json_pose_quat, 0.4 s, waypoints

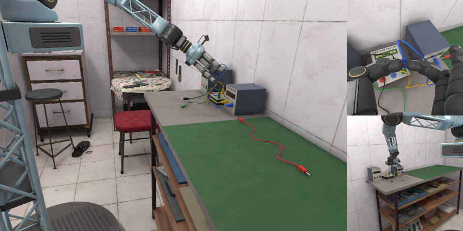R 791 -149 1018, 55 -61 -57, -74 -67 2, 5, tips 0 -16 157, 30 98 176, 0 11 160, -30 102 174. Camera -100 -922 1242, 58 72 -37, 78 -62 2
{"arm": {"position": [0.791, -0.149, 1.018], "rotation": [0.195, 0.812, -0.355, 0.422], "gripper": 0.005, "thumb": [0.000, -0.016, 0.157], "index": [0.030, 0.098, 0.176], "middle": [0.000, 0.011, 0.160], "ring": [-0.030, 0.102, 0.174]}}

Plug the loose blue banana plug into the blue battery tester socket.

{"arm": {"position": [0.822, -0.121, 1.002], "rotation": [0.226, 0.781, -0.375, 0.445], "gripper": 0.000, "thumb": [0.000, -0.006, 0.151], "middle": [0.000, -0.004, 0.152], "ring": [-0.030, 0.107, 0.171]}}
